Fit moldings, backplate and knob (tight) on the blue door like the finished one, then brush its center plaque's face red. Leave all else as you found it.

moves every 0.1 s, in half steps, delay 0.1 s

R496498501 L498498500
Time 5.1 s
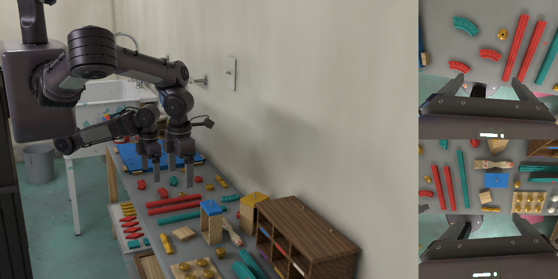C520 R483624522500600500549500413110e445528464 L449653588500600500549500413110e369631614

R496494501 L498496500
R498486500e502488502 L498486500e502486500
R498474500e502474502 L496474501e502472500
R496462501e502462502 L496462501e502462500
R496452501e500458502 L496454501e504458497
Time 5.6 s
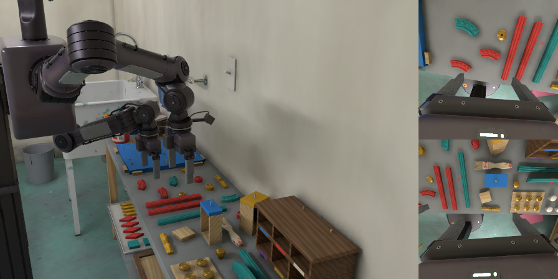C520 R483619522500600500549500413110e445523464 L449648588500600500549500413110e369626614

R496446501e498454502 L498448500e506456497
R496450501e500456502 L498450502e506456499
R498456498e502458502 L498456502e504458499
R498458500e502460502 L498460500e502458500
R498458500e502458502 L498458500e502458498
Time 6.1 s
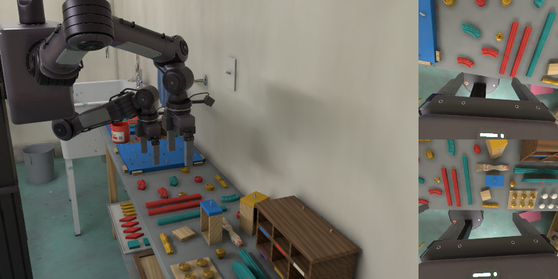C520 R483606522500600500549500413110e445511464 L450635588500600500549500413110e370615614

R496458501e502458502 L496456501e502458498
R496458501e502458502 L496458501e502458500
R496458501e502458502 L496460501e502458500
R496458501e502458502 L498460500e502458500
R496458501e502458502 L498458500e502458498
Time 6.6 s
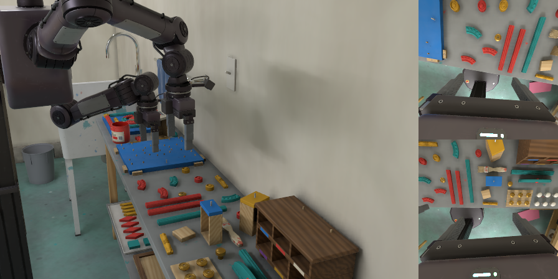C520 R483596522500600500549500413110e445501464 L449625588500600500549500413110e370605614

R498456500e502458502 L498456500e504458499
R498456500e502458502 L496458501e502458500
R496458501e502458502 L496460501e502458500
R496464501e505460503 L496464501e500458498
R496474501e507466503 L496474501e498464498
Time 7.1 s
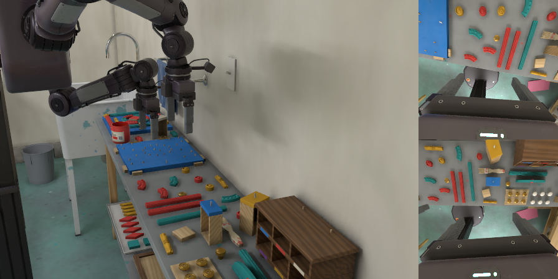C520 R483584522500600500549500413110e445488464 L449613588500600500549500413110e369592614

R496486501e505482503 L498488502e500480500
R496496501 L498496502
hold
hold
hold
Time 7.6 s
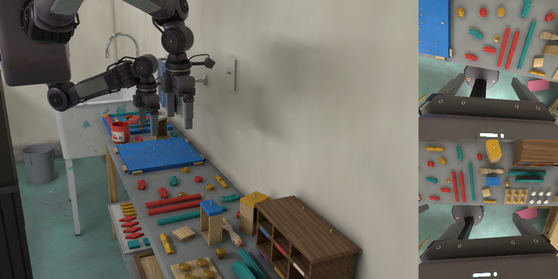C520 R483583522500600500549500413110e445486464 L449611588500600500549500413110e369589614

R495528493503500493460
R494564487506500489460
R493592481508498485460e491552469
R493606477510498482500e488536475
R491612477511498482460e491526483
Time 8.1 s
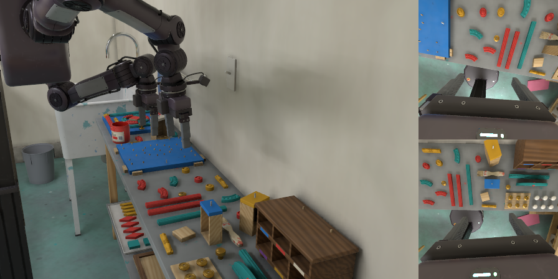C520 R483601518510599506550500413080e443495458 L449611588500600500549500413110e369589614

R493608479511498480460e499524490
R493588481508498483500
R494564485506500489500
R495532491503500493500
R497508496
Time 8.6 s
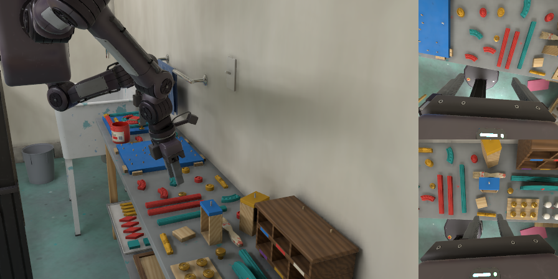C520 R481622514521597513551501414040e444501457 L449611588500600500549500413110e369589614

hold
hold
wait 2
R496496501
R494496503
R494496503502500500500
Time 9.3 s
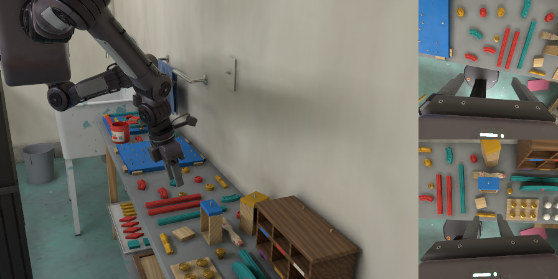C520 R482623513522597513551500414040e444501457 L449611588500600500549500413110e369589614

hold
hold
hold
hold
L503496506503500495500
L510494513509502491500
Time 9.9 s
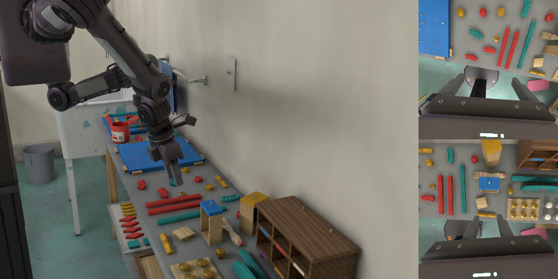C520 R481622514522597514551501414040e443500457 L450611589500600500549500413110e369589615

L518490524514502486500
L525484531517504481500
L532478538523506476500e515492548
L537474543526506472500e517486560
L539470547530508467500e519480576
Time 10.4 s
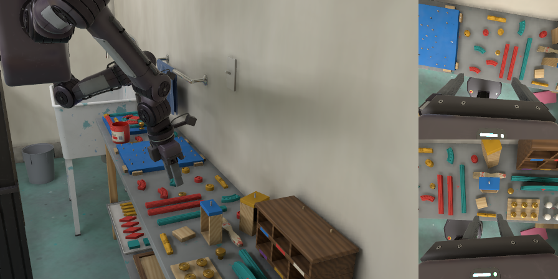C520 R481622514522597514551501414040e443500457 L456608595515598515547506412110e372588624

L540466551531510463500e521472586
L538464553531514463500e518464592
L533466556529516465500e516452597
L527468557528518468500e511442599
L517472560528520470500e505430600
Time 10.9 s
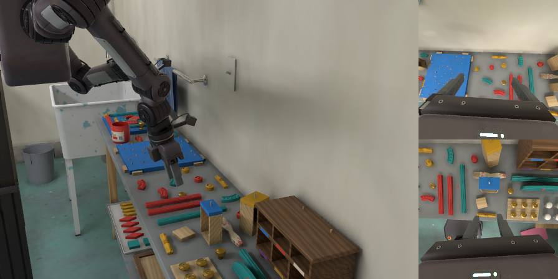C520 R481622514522597514551501414040e443500457 L467599609548580537540517410110e376579648

L506480568525520476500e497420600
L493490578522518483500e483412591
L481498588517516489500e474410585
L466502596514512496500e459406577
L451506606509506503500e451406566
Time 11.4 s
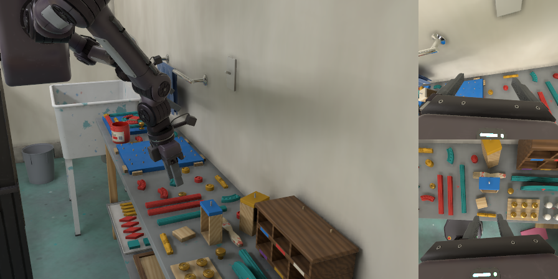C520 R481622514522597514551501414040e443500457 L468595629569559542529531409110e374556675

L436510613505498507500e441412553
L422510615500492512500e431418541
L412510612496486515500e428428531
L402510606492480515500e424438519
L397510594488476514500e421444512
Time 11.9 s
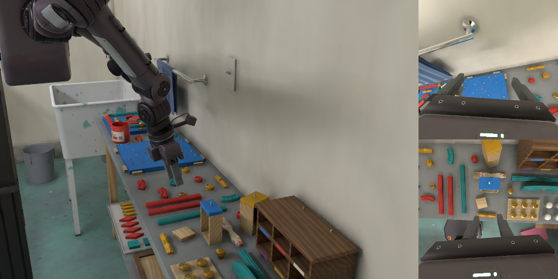C520 R481622514522597514551501414040e443500457 L448598662562563546530535411110e352527690

L395508580486474512500e422452504
L396508564485472510500e427466497
L402508547483472511500e436474493
L412508533483472509500e448482490
L424508521485474506500e456490490
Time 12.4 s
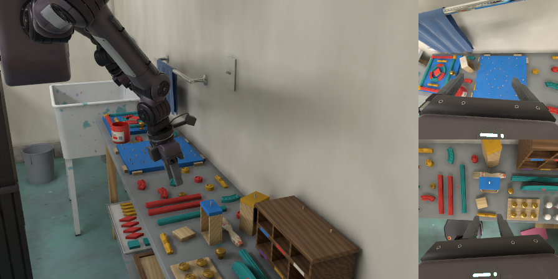C520 R481622514522597514551501414040e443500457 L420600680543576549548526417110e331518689

L437508511487478506500e464498489
L448506506488482504500e472498488
L460506502490486503500
L474502502494490501500
L486500500
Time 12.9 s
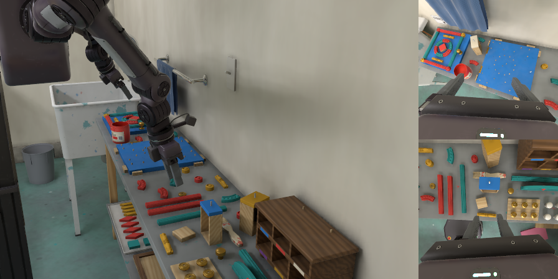C520 R481622514522597514551501414040e443500457 L406602682531583546562519424110e322518687

L494500499
hold
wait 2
L498498500
hold
L496496501
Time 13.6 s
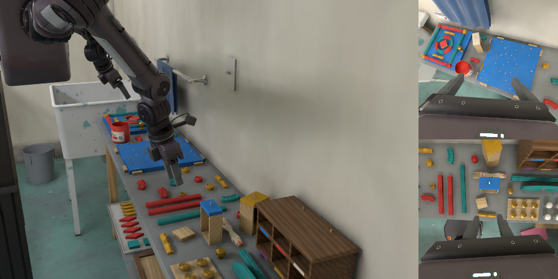C520 R481622514522597514551501414040e444500457 L405602682531583546563519424110e322518686

hold
hold
hold
hold
Re490516489
Re486526486
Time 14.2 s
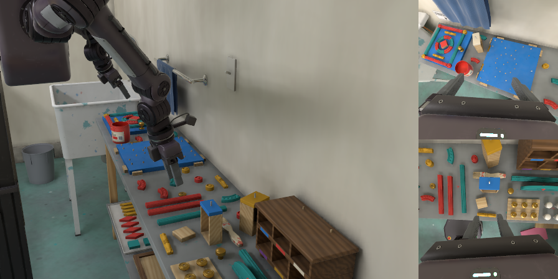C520 R481622514522597514551501414040e444500457 L405602682531583546563519424110e321518686

Re486526486
Re488522488
Re491522491
Re491520491
hold
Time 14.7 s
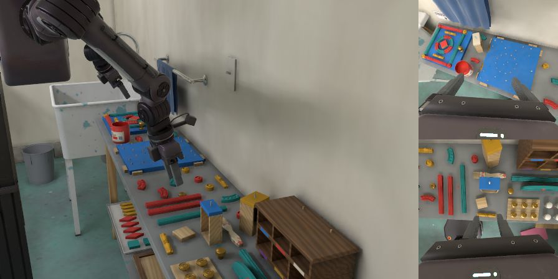C520 R481622514522597514551501414040e440506453 L405602682531583546563519424110e321518686

Re493516495
hold
Re493520493
hold
Re497516496
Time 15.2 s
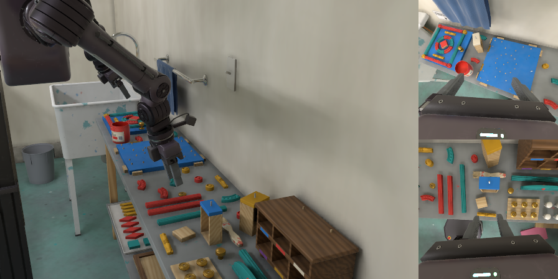C520 R481622514522597514551501414040e437509451 L405602682531583546563519424110e321518686

Re493518495
hold
Re495516495
hold
Re495514495
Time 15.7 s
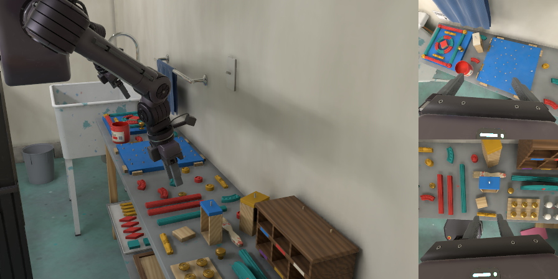C520 R481622514522597514551501414040e435513450 L405602682531583546563519424110e321518686

hold
Re497512496
Re495516497 Le500502502
hold
hold
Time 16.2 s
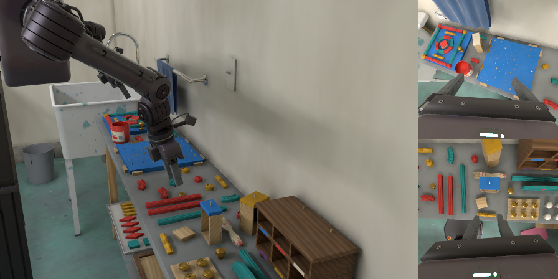C520 R481622514522597514551501414040e433516449 L405602682531583546563519424110e321518686

hold
hold
B501500497
B504500485
B509500470
B511500464
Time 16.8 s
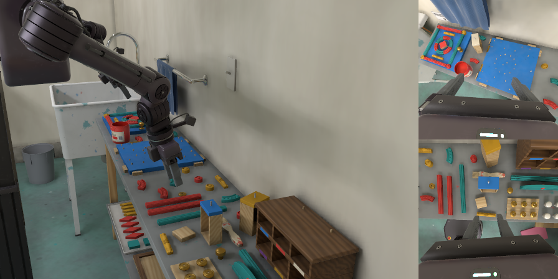C520 R480622511522597513548501412040e430516447 L409602681532583545560518422110e328518689

B509500472
hold
hold
hold
hold
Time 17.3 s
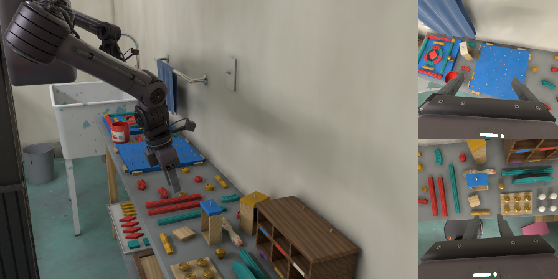C520 R481622505523597512543501409040e425516444 L420602679535583543555519419110e337518691

hold
hold
hold
hold
hold
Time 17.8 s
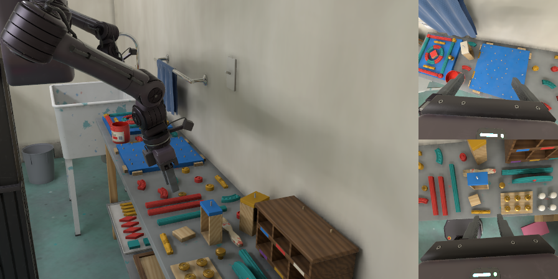C520 R480623505523597512542501409040e426516445 L420602679535583543555519419110e337518691

hold
R496500501 L496500501
R498510500e504512501 L498510500e504510501
R500524500e502526502 L500524500e504526501
R500538500e502540502 L500538500e502538502
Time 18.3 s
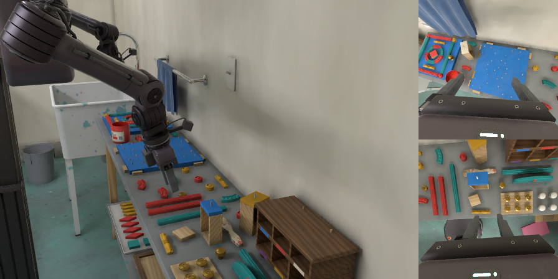C520 R480624505523597512542501409040e426519445 L420604679535583543555519419110e337521691

R498548500e506544501 L498548500e502540502
R498546500e507540503 L498548500e502540502
R496540499e504538501 L496540501e502538500
R498538498e502540502 L496540499e502540500
R498540500e502544502 L498540498e502542500
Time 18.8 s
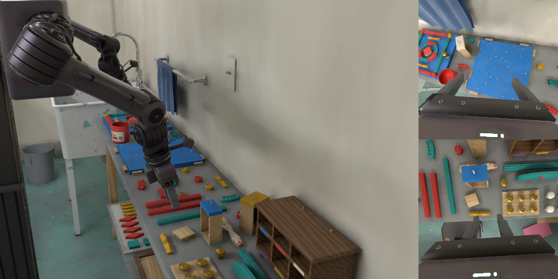C520 R480637505523597512543501410040e427530445 L420616679535583543555519419110e337532691

R498536500e502540502 L498538500e502538502
R500534500e502538502 L498534500e502536502
R498536500e502540500 L498536500e502540500
R498534500e500542500 L498534498e502540500
R498524498e496536499 L498524500e502536500
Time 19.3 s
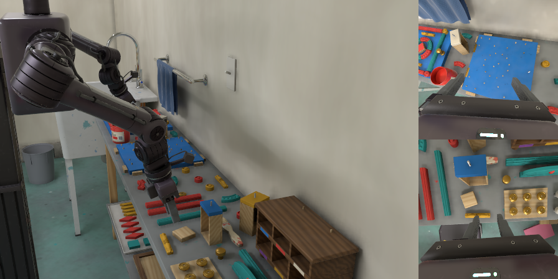C520 R480646505523597512542501409040e427539445 L420626679535583543555519419110e337541691

R498510498e498520498 L498510500
hold
R498498500
hold
hold
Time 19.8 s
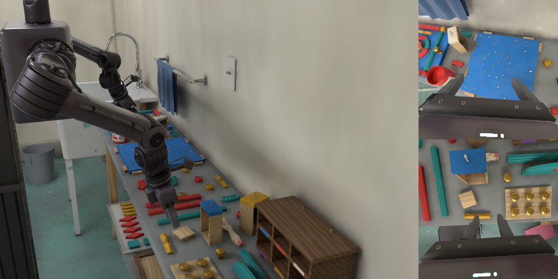C520 R480649505523597512542501409040e426543445 L420629679535583543555519419110e337546691

R501504532499484504503 L518516485488498500460
R504510566495466507500 L542532469476496500460
R508516594491452509500 L565546458465494499460e575494515
R508518610490444512500 L577556448457494498500e580494510
R509516618488440512500 L583556443455496499500
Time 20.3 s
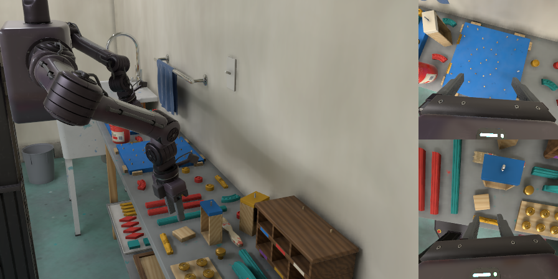C520 R482653524512599512570501429043e446550455 L433639671534591523559498419099e352545694

R507516616487438510500 L580554442457498498460
R507516612487440508500e601526622 L578552442464500501460
R518516609486440504500 L579550444471502508473
R550518590488442502500 L579548446482502517500
R577520567490448501500 L579546448493502523500e646520448
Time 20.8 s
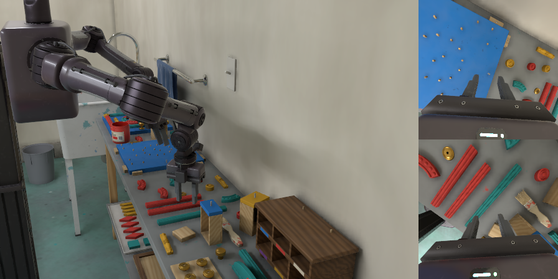C520 R489658553501600503598500479043e471557486 L456654656527596495560479423043e380550690

R600516534494460501500 L577542450502504530500
R614514507498470500500 L574536455509504533500
R618512493500476500500 L559528459510500527500
R612512491502478498500 L542518469507500519500
R590508497502482498500 L520508485503500510500
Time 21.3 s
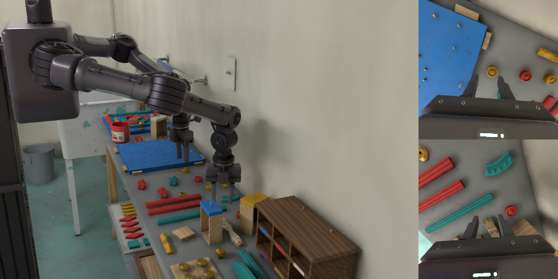C520 R519663557499600500600501509043e476559507 L474663644501600499562499422043e413556668

R566504498500486498500 L502502498
R534500499
hold
hold
hold
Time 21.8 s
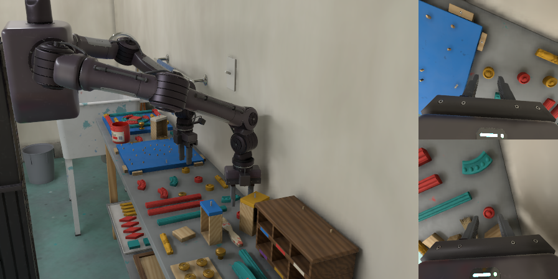C520 R529664557499600500599501515043e476560516 L475664644500600500562500422043e414556666

hold
hold
R496498499
hold
hold
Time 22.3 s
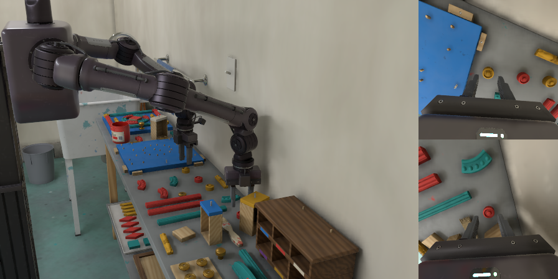C520 R529664557500600500599500515043e476560515 L475664644500600500562500422043e414556666

hold
R496526501 L498528500
R498552502 L498554500
R499554504 L498554500
R498538502500500498460 L498538500500500500460
R494518499500500498460 L498520498500500498460
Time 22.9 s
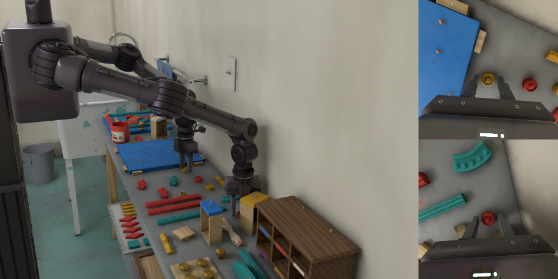C520 R529674557499600500599501515043e475566521 L475674644500600500562500422043e415562663

R493502497500500498460 L496504499500500498460
R496502499500500500500 L496502499
R498502498500500500469 L496502499500500502500
L498502498500500500467
R496496499 L498498498e503496495
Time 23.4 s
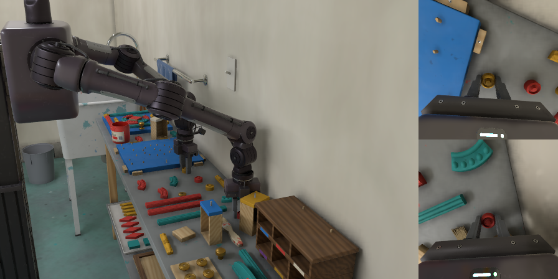C520 R529675557500600500599500515030e474567522 L475675644500600500562500422031e416563662

R492470499 L498474498e503480504
R480442503 L491446497500502500500
R445442512 L465430493500504500500
R408458522 L437432487500508500500
R387470529e499486456 L413454485500512500500
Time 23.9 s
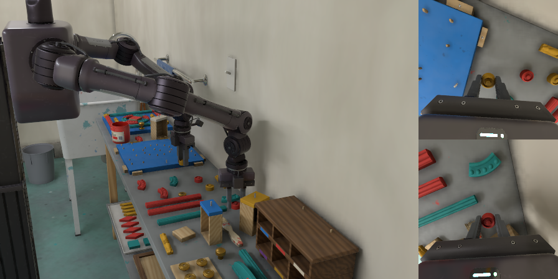C520 R521666559500600500599500515030e476562512 L470664643500600500560500420031e413557668

R382478534e498492472 L398480481500516500500e454480545
R382486534e497500482 L392494478498518502500e453488539
R382488534 L392498478498516502500e453496535
R381486532 L394496477500516500500e454496531
R381484532 L395496477500516500500e459496524
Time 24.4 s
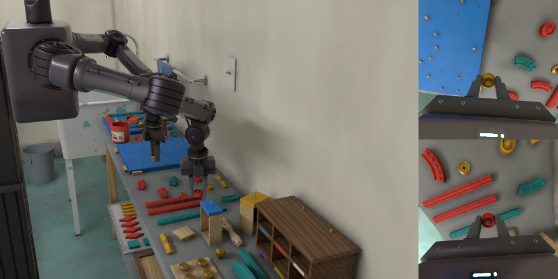C520 R486660569500600500599500515030e475560503 L440659637501600500546500411031e396551683

R383484532 L414496480500512502500
R383484532 L437498485500510502500
R383486532e505502548 L465498493
R389490531e509482563 L488500498
R420510520e504496552
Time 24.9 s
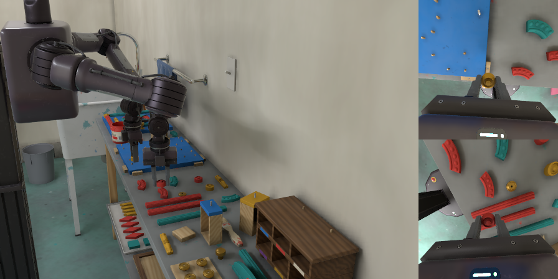C520 R458656577500600500599500515030e476562509 L425658634500600500540500408031e390551686

R455530511e497518531
R480526503
hold
hold
hold
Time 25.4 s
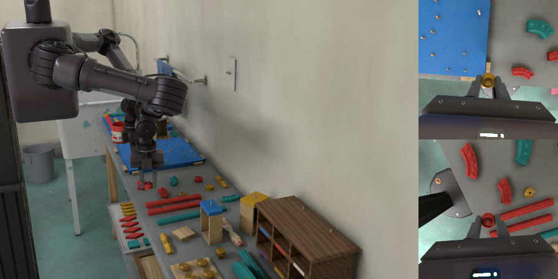C520 R449661579500600500599500515030e476563517 L426659634500600500540500408031e390551686

hold
hold
R500500498
R502500498
hold
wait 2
